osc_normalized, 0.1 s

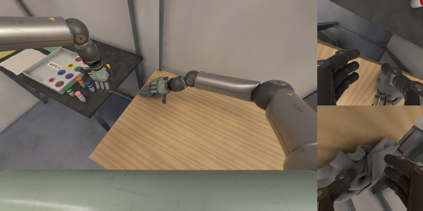R 661 20 859, 44 51 -74, -24 86 46, 47, tips 0 -33 145, 23 32 147, 0 32 147, -23 32 146. L 595 269 976, 12 -2 -99, 99 -11 12, 37, tips 0 28 145, 23 -26 147, 0 -27 147, -23 -26 147. Base. Head 0 57. Camera 126 1 1508, 54 0 -84, 0 -100 0

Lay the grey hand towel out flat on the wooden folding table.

[0.005, -0.003, 0.007, 0.030, 0.013, -0.053, 0.23, 0.000, 0.000, 0.000, 0.000, 0.000, 0.000, 0.000, 0.000, 0.000, 0.000, 0.000, 0.000, 0.000, 0.000, 0.000, 0.000, 0.000, 0.000, 0.42, 0.000, 0.000, 0.000, 0.000, 0.000, 0.000, 0.000, 0.000, 0.000, 0.000, 0.000, 0.000, 0.000, 0.000, 0.000, 0.000, 0.000]
